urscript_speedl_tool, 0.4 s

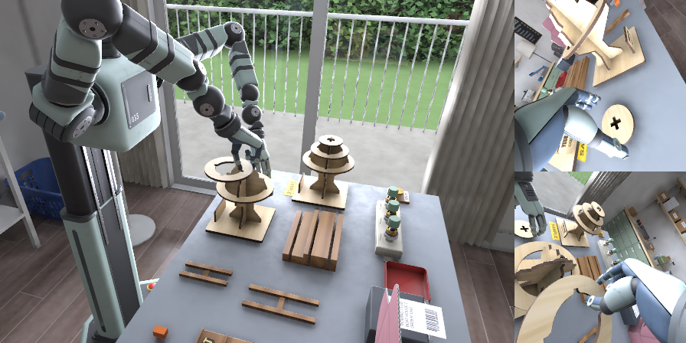R -19 468 817, -4 100 -2, 96 4 26, 12, tips 12 22 104, 13 55 105, 6 37 57, -8 34 51. L 8 656 1088, 0 100 0, -33 1 94, 81, tips 13 11 103, 18 -88 105, 3 -89 105, -10 -90 102. Base. Camera 710, 1 51 86, 100 -1 0

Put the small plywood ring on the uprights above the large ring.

speedl(in_tool([0.161, 0.122, 0.019, 0.00, -0.01, -0.27]), a=5) # right
rq_move(255) # right
set_thumb([0.000, 0.000, 0.000]) # right
set_index([0.000, 0.000, 0.000]) # right
set_middle([0.000, 0.000, 0.000]) # right
set_ring([0.000, 0.000, 0.000]) # right
speedl(in_tool([0.000, 0.001, 0.000, 0.00, 0.00, 0.00]), a=5) # left
rq_move(0) # left
set_thumb([0.000, 0.000, 0.000]) # left
set_index([0.000, 0.000, 0.000]) # left
set_middle([0.000, 0.000, 0.000]) # left
set_ring([0.000, 0.000, 0.000]) # left
set_base([0.000, 0.000, 0.000])
